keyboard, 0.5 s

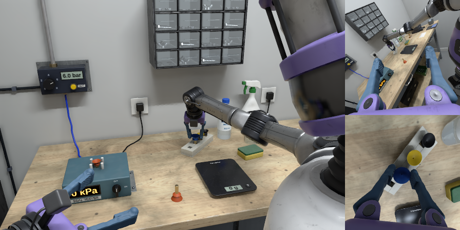R 96 537 1140, 7 95 30, 98 -2 -18, 34. L -116 302 398, 60 7 80, 75 28 -59, 100. Camera 608, -1 36 93, 100 2 0

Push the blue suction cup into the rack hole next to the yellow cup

R> f11 s1 x9
